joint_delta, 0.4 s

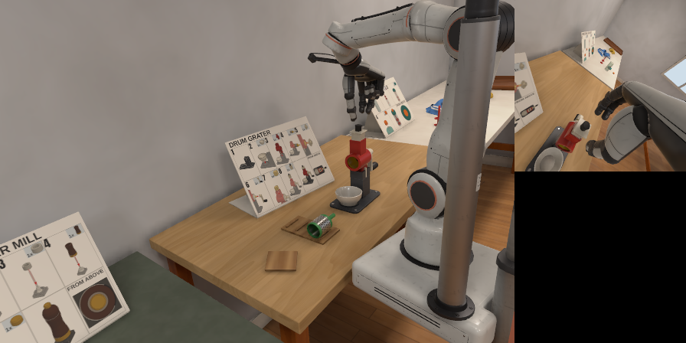R joints 9 -15 112 -64 86 53, 460 -198 1161, 0 -5 -100, 19 -98 5, 60, tips 21 25 177, 34 107 178, 9 107 178, -14 59 87, -31 56 81. Torso joints 478. Base. Camera -344 793 1480, 77 -52 -37, -59 -80 -11

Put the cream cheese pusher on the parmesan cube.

R469416522470591446511t500495500i500506500m500506500r500498507l501500503 B500500500
